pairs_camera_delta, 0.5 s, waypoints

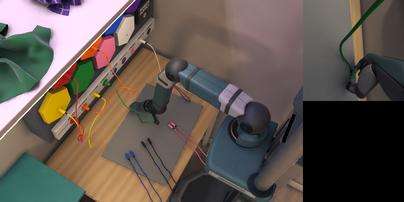R -73 35 1760, 1 -2 100, -100 -5 1, 3, tips 18 33 106, 18 57 107, 6 44 67. Base. Camera 1493, 1 -55 -83

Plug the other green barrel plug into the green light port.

position x=+0 y=+1 z=+0 rotation rx=-0.1 ry=+0.0 rz=+0.1 grip=-2 thumb thumb_x=+0 thumb_y=+0 thumb_z=+0 index index_x=+0 index_y=-2 index_z=-1 middle middle_x=+0 middle_y=+0 middle_z=+0 | base forward=+0 left=+0 turn_left=+0.0
